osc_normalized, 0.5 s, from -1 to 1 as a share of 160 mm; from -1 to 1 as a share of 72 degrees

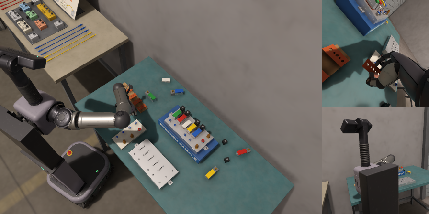R 387 -323 910, 1 0 -100, -32 -95 0, 12, tips 14 21 91, 15 54 92, 5 37 53, -8 36 47. Base. Camera -220 -848 2323, 45 24 -86, 52 -85 4

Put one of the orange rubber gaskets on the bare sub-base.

[-0.553, -0.617, 0.038, 0.001, 0.003, 0.013, 1.00, 0.000, 0.000, 0.000, 0.000, 0.000, 0.000, 0.000, 0.000, 0.000, 0.000, 0.000, 0.000, 0.000, 0.000, 0.000]
